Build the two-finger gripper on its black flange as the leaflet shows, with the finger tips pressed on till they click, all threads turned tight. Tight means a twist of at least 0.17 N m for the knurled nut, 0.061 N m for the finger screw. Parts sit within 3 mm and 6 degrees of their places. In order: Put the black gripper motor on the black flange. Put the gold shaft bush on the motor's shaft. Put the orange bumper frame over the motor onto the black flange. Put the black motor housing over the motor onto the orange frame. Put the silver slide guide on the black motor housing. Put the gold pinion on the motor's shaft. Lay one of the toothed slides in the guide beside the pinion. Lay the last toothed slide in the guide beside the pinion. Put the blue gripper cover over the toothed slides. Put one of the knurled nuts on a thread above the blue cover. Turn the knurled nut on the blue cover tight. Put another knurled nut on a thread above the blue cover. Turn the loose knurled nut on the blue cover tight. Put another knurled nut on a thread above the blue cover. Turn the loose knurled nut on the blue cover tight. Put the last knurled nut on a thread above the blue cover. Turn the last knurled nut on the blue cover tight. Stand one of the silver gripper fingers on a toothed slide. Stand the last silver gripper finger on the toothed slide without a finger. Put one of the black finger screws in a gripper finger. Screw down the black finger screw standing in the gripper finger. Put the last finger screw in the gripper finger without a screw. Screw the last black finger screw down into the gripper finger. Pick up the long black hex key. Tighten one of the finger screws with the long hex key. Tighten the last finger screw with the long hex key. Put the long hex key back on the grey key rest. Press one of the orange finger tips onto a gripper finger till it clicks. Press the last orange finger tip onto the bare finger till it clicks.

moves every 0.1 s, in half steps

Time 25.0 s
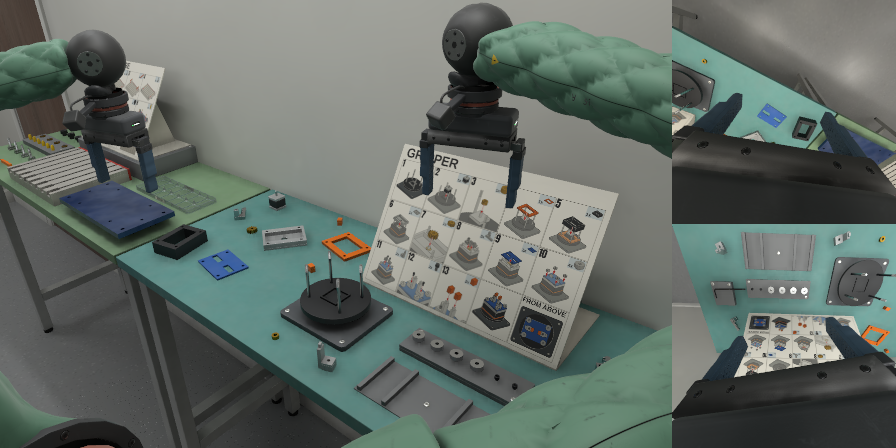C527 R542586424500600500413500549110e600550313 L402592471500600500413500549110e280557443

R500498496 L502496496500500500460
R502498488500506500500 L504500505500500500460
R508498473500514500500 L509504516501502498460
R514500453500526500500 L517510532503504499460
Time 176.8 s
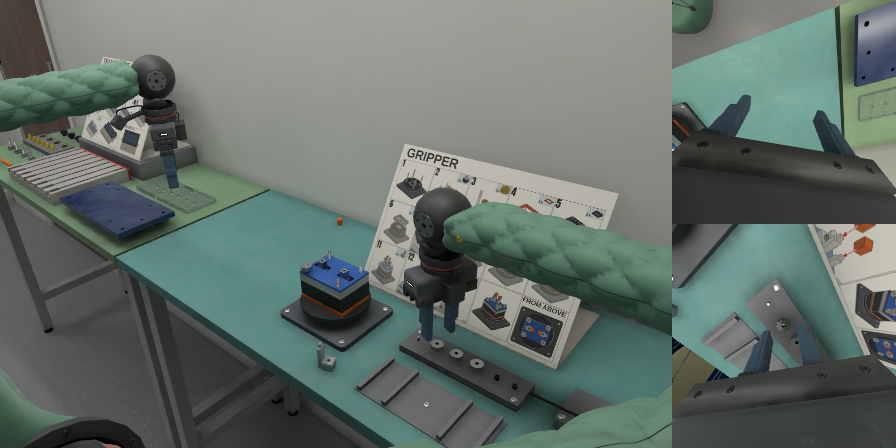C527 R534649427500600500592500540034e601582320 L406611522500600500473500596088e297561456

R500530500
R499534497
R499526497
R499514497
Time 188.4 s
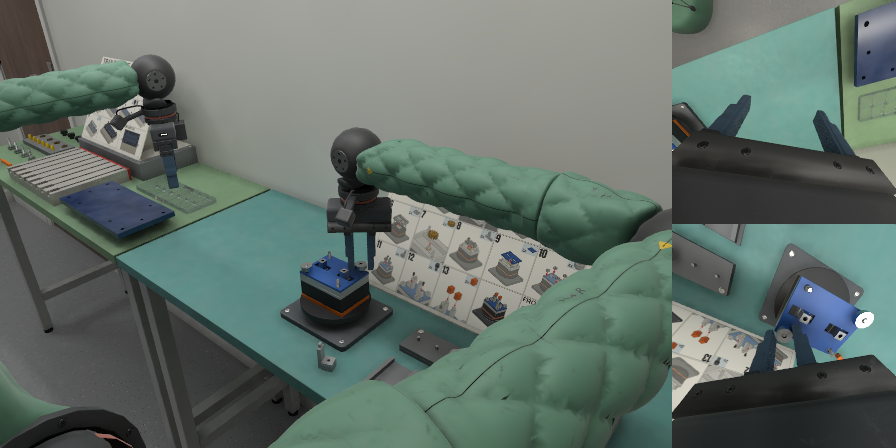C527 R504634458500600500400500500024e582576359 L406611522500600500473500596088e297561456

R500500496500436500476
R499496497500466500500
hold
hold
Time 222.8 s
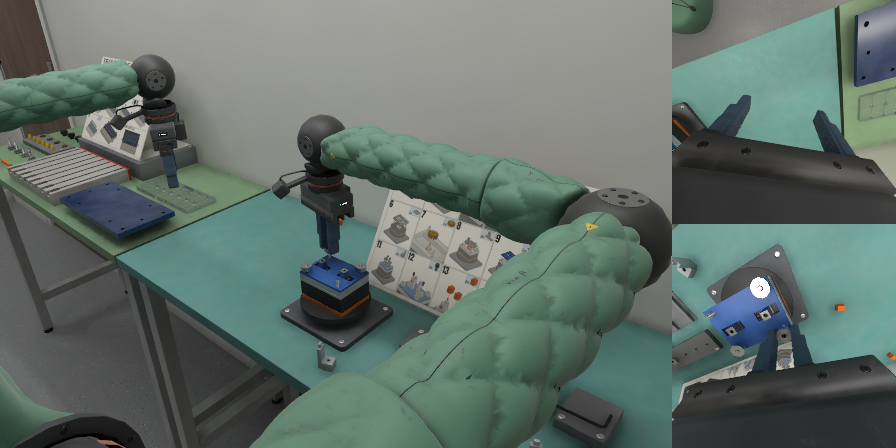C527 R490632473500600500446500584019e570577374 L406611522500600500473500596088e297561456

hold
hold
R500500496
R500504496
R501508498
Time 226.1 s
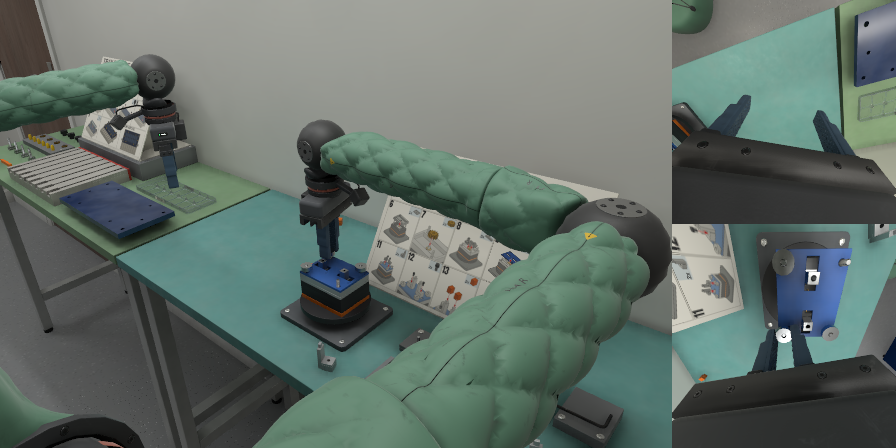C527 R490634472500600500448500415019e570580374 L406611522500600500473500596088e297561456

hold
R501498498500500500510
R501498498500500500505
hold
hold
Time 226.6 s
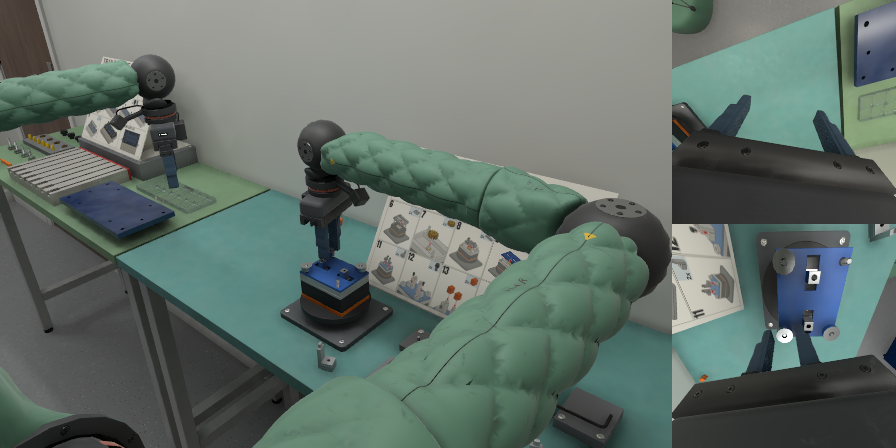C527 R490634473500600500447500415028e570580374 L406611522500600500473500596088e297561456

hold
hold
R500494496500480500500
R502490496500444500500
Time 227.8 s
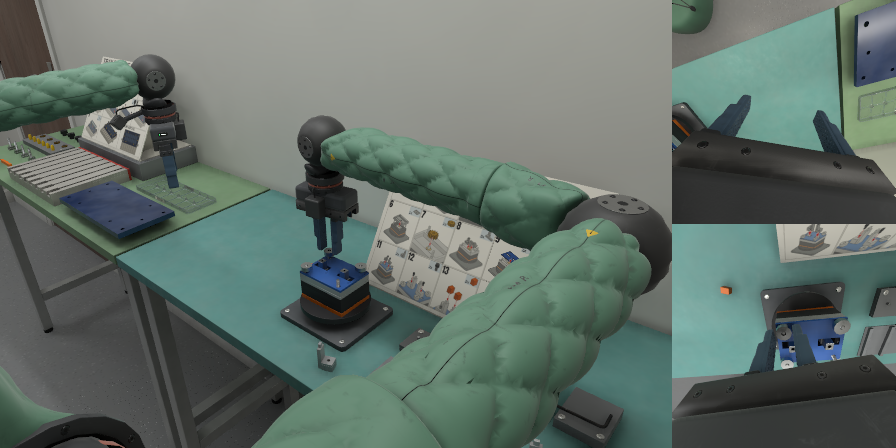C527 R490632472500600500586500449024e570579374 L406611522500600500473500596088e297561456

R499496497500386500500
R499496497502388501500
R500498496502388501500
R502496496500388500500
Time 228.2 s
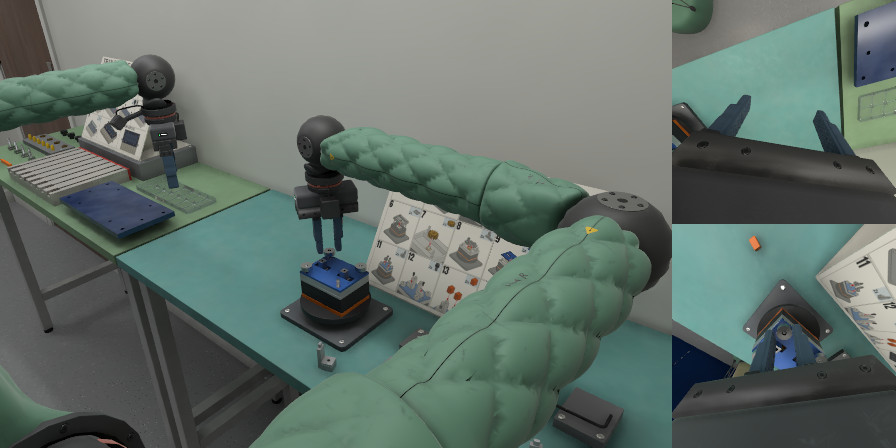C527 R490632472500600500596500529024e570578373 L406611522500600500473500596088e297561456

R501496498500388500500
R501498498500392500500
R501498498502388501500
R499496497502390501500
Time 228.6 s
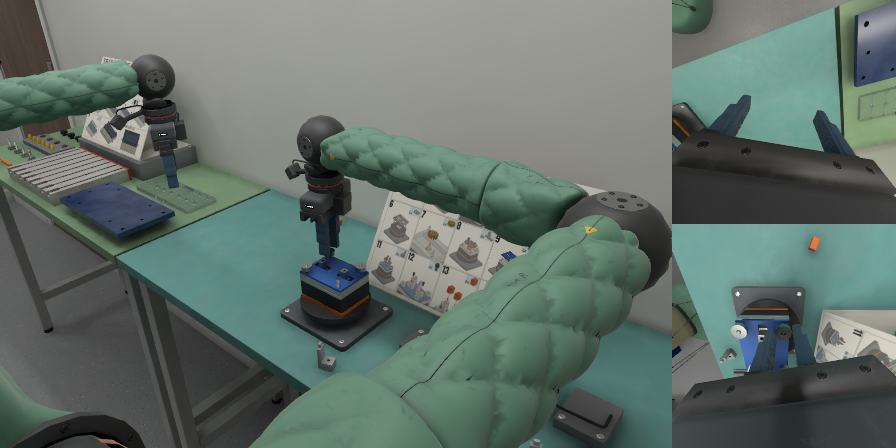C527 R490632473500600500542500591024e570578374 L406611522500600500473500596088e297560456

R500496496500390500500
R500496496500390500500e489500512
R501498498500390500500 Le517512511
R501498498500388500500
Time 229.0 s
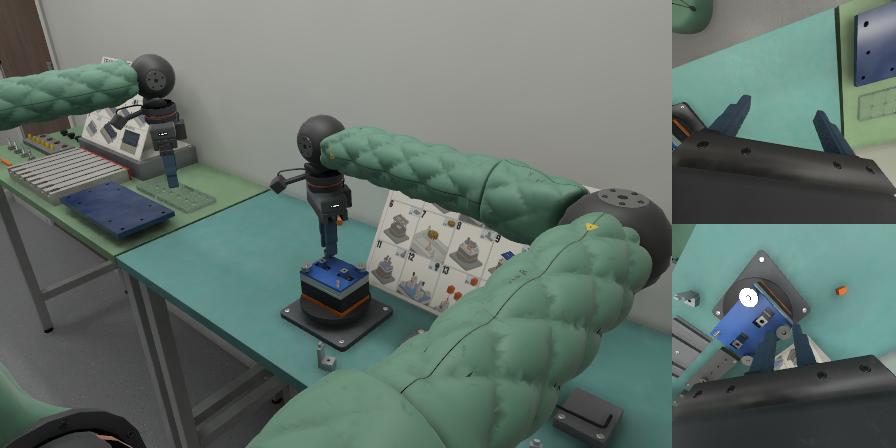C527 R490632472500600500472500596024e570577374 L406611522500600500473500596088e297561456

R502500496500388500500
R502500496500390500500
R500506496500390500500
R499508497500388500500
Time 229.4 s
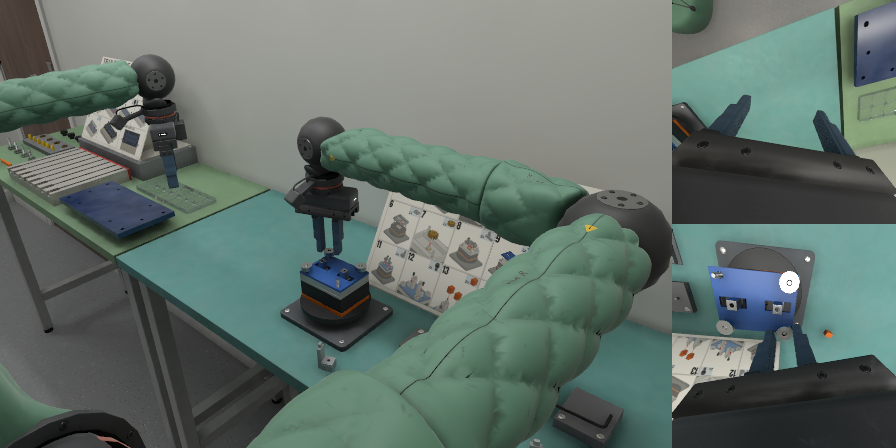C527 R490633472500600500410500544024e570578374 L406611522500600500473500596088e297562456

R501504498500402500500
R501500498500428500500
R499498497500454500476
hold
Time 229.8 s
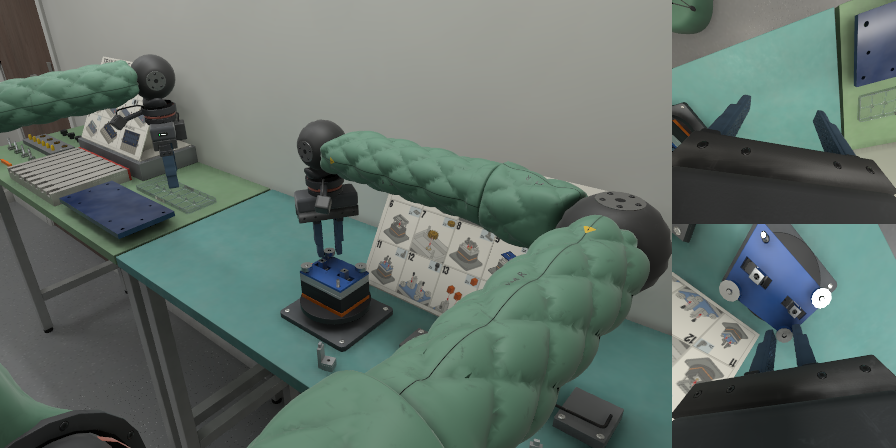C527 R490634473500600500402500478024e569578374 L406611522500600500473500596088e297562456

hold
R502496496502500501500
hold
hold
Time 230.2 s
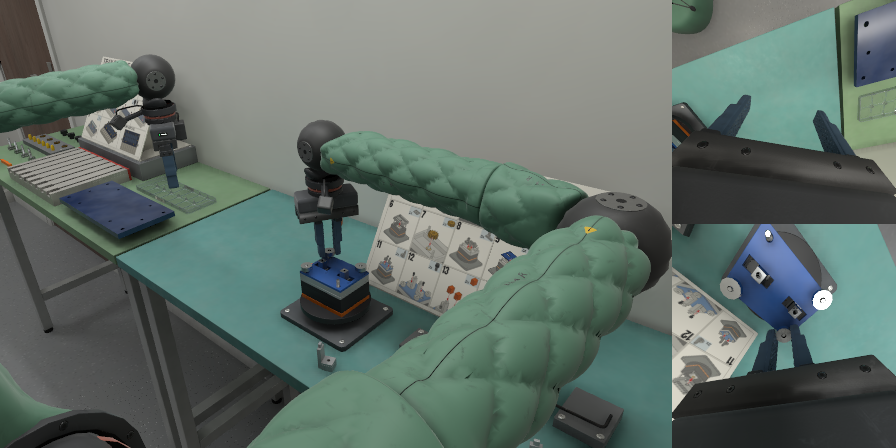C527 R490634473500600500403500477019e570578374 L406611522500600500473500596088e297562456

hold
hold
R502496496500538500500
R502496496500576500500
R502496496500598500500e491502509 Le514506508
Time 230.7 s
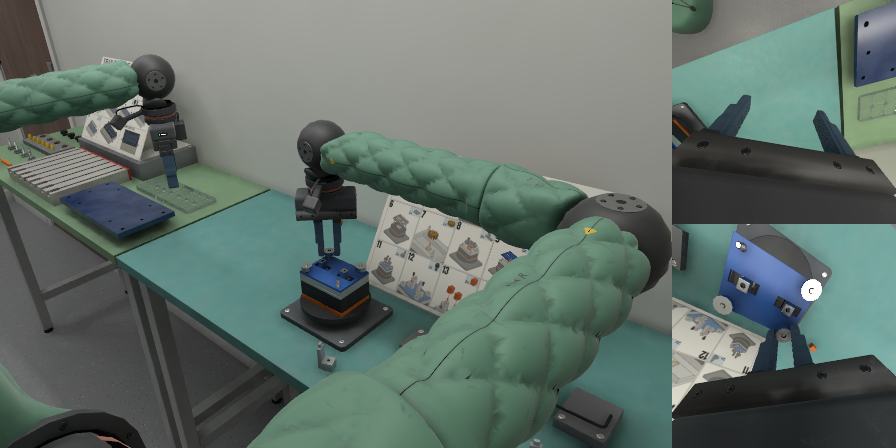C527 R490634473500600500401500513019e570579374 L406611522500600500473500596088e297562456

R500496496500606500500
R500496496500612500500
R500496496500612500500
R500496496500612500500
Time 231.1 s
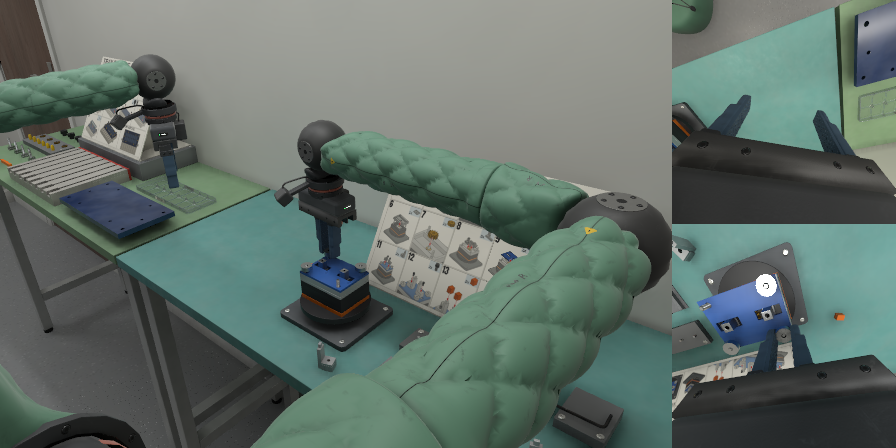C527 R490634473500600500434500575019e570578374 L406611522500600500473500596088e297562456

R499496497500610500500
R499496497500610500500
R499496497500612500500
R499496497500612500500
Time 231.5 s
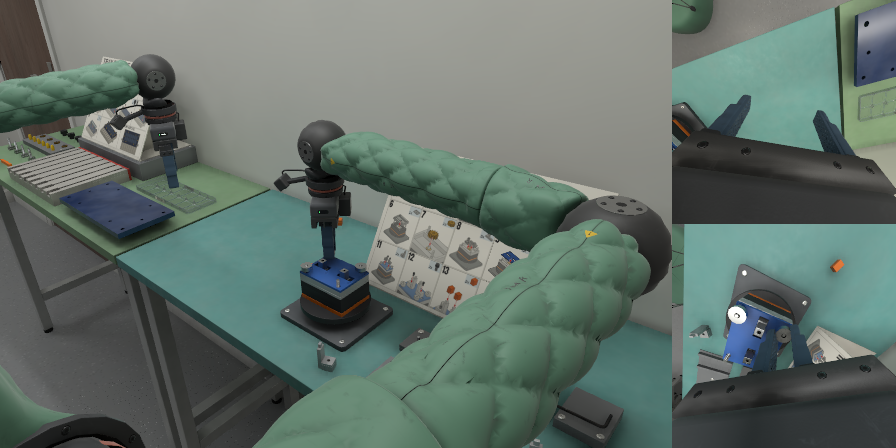C527 R490634472500600500521500598019e570579374 L406611522500600500473500596088e297562456

R499496497500612500500e490504510
R501496498500610500500
R501496498502612501500
R501496498500610500500
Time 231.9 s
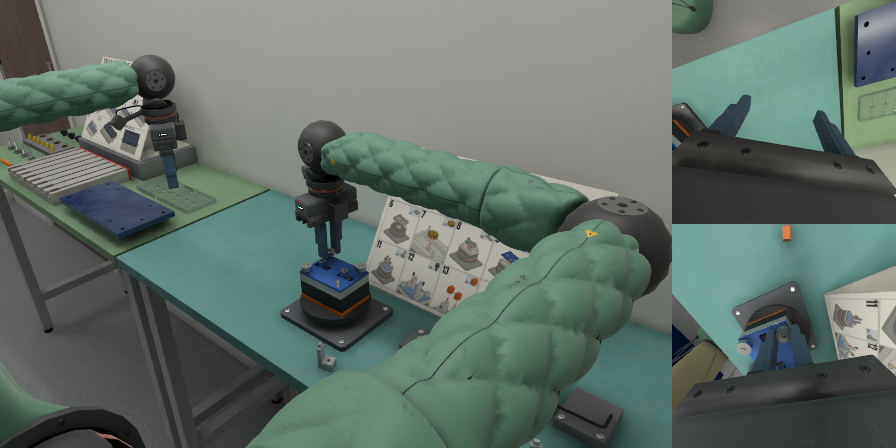C527 R490634472500600500587500550019e570580373 L406611522500600500473500596088e297561456

R501496498500610500500
R500496500501610498500
R501496498501612498500e492504510
R501496498503612499500 Le516510509
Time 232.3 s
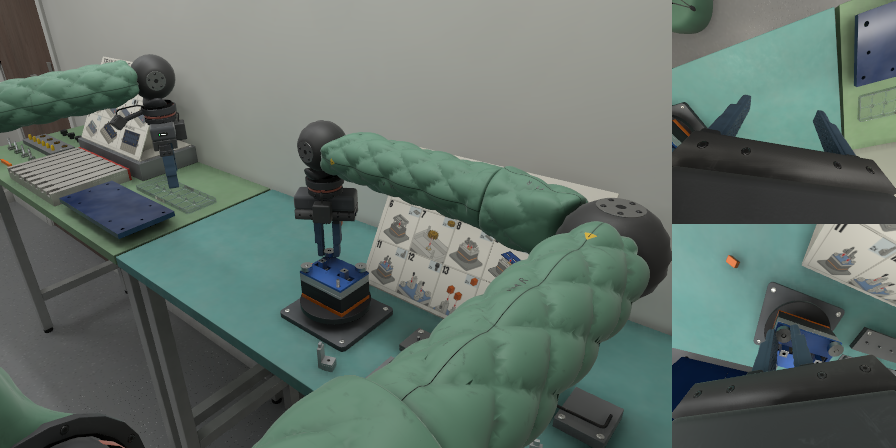C527 R490634472500600500598500480019e570580374 L406611522500600500473500596088e297562456

R501496498501610498500
R501496498500612500500
R501496498500612500500
R503496499500610500500
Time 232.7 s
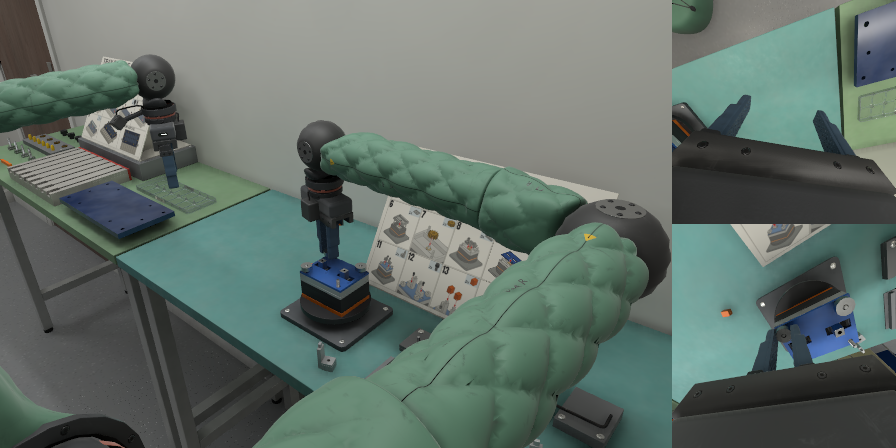C527 R490634472500600500543500410019e570581374 L406611522500600500473500596088e297562456

R503496499501612498500
R503496499501612498500
R501496498500608500500
R502496496500584500500
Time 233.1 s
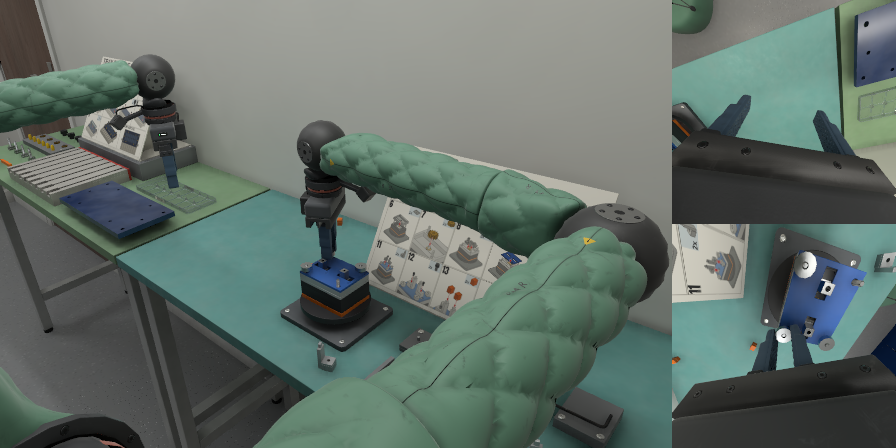C527 R490634472500600500465500406019e569582374 L406611522500600500473500596088e297562456

R502496496500558500500
R502496496500532500500
hold
hold
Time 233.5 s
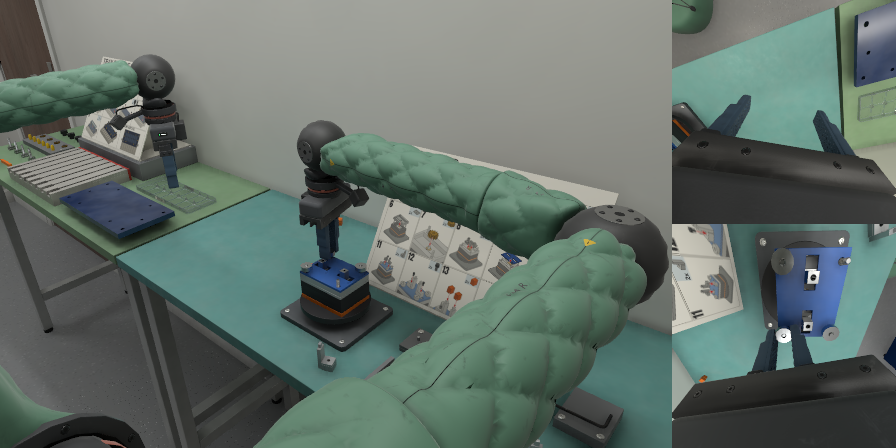C527 R490634473500600500447500415019e569582374 L406611522500600500473500596088e297562456

R502496496500498500510
R502496496500498500505
hold
hold
R501496498500494500500
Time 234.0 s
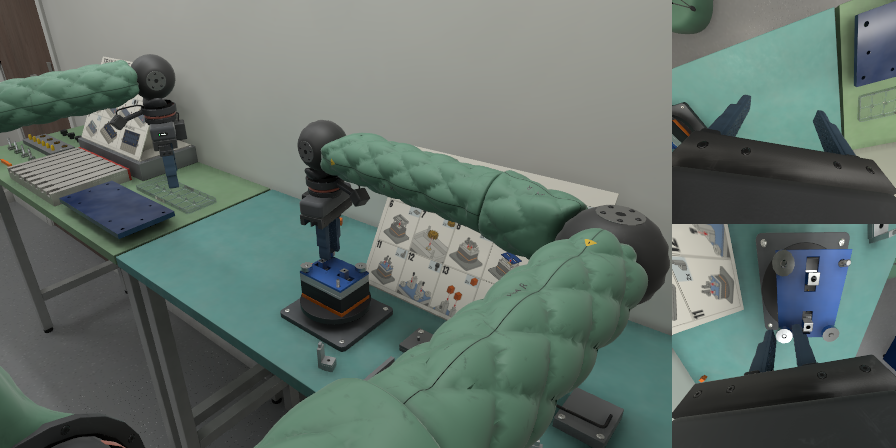C527 R490634472500600500447500415024e570582374 L406611522500600500473500596088e297562456

R501494498500464500500
R499490497500428500500
R499488497502406501500
R499488497502396501500
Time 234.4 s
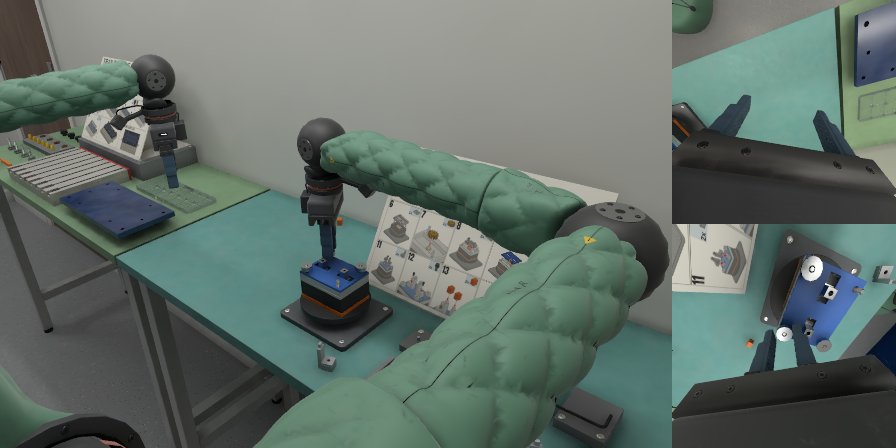C527 R490633473500600500482500402024e570581374 L406611522500600500473500596088e297562456

R502492496500390500500
R502496496500390500500e490496510
R499496497500392500500 Le514500508
R499496497502390501500e493498508
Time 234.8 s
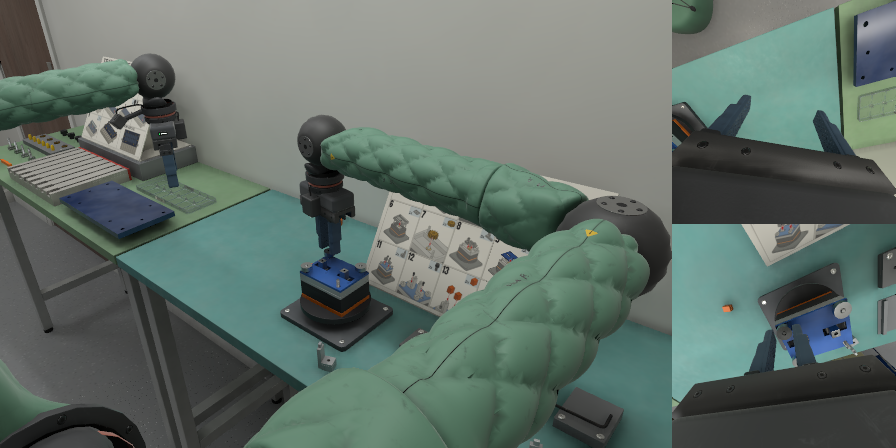C527 R490632473500600500566500425024e569580374 L406610522500600500473500596088e297560456

R500500496502388501500
R503492499502390501500
R502496496500390500500
R500498496501388498500
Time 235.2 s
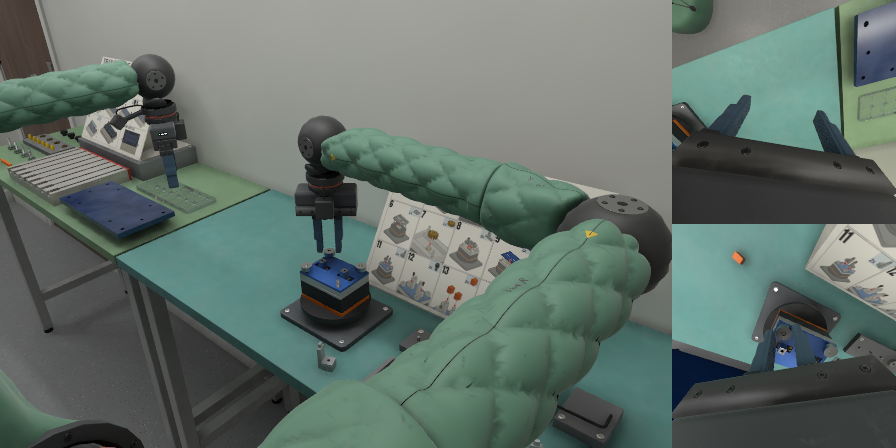C527 R490632473500600500600500500024e570579374 L406611522500600500473500596088e297562456

R499496497500390500500
R499496497500388500500
R501498498502390501500
R502498496502390501500
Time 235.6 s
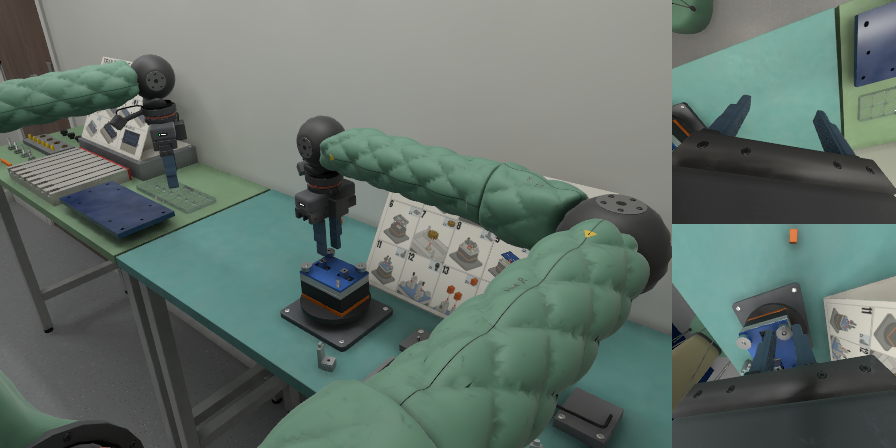C527 R490632473500600500568500574024e570579374 L406611522500600500473500596088e297562456

R502496496500390500500e491500509
R499496497500388500500 Le515500510
R499496497500392500500
R500502496500390500500
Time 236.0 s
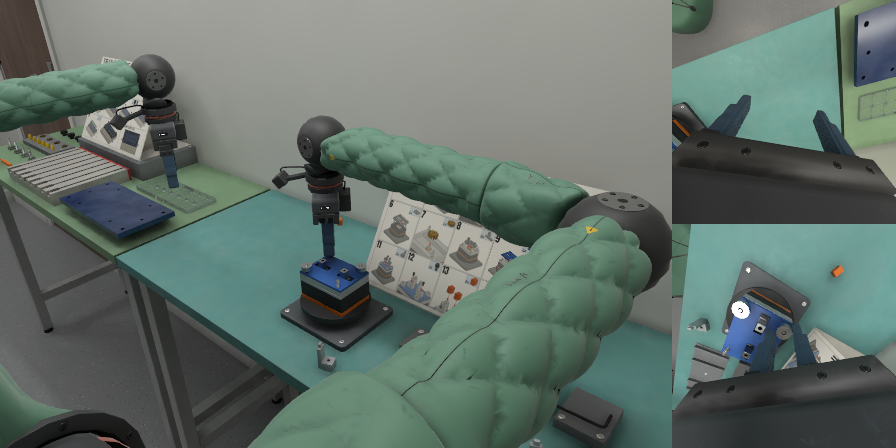C527 R490632472500600500502500600024e570579374 L406611522500600500473500596088e297562456

R501494498500388500500
R502498496500388500500
R500500496500388500500
R500504496500390500500
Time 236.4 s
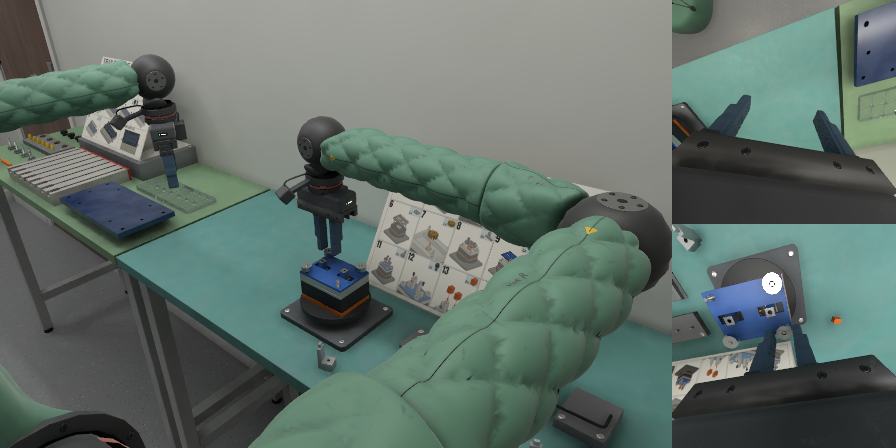C527 R490632472500600500421500561024e570578374 L406611522500600500473500596088e297562456

R501506498500390500500
R501506498500392500500
R499504497500414500500
R499500497500440500476
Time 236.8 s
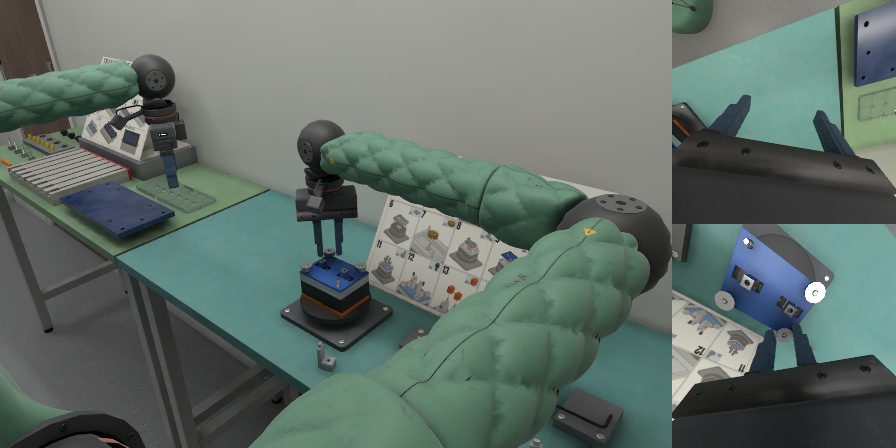C527 R490634473500600500400500491024e570579374 L406611522500600500473500596088e297562456

R502496496500468500500
R502496496
hold
hold
hold
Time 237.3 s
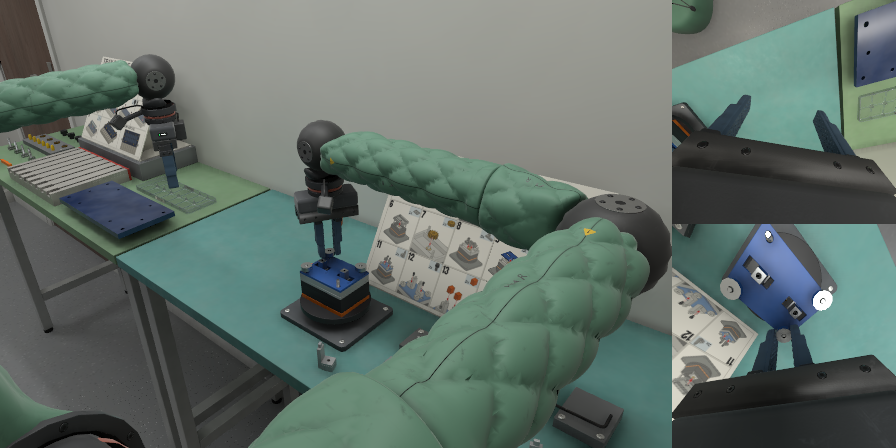C527 R490634472500600500403500477019e570579374 L406611522500600500473500596088e297562456

R501498498500538500500
R501498498500576500500e492504510
R501498498500596500500 Le514502508
R502498496500606500500
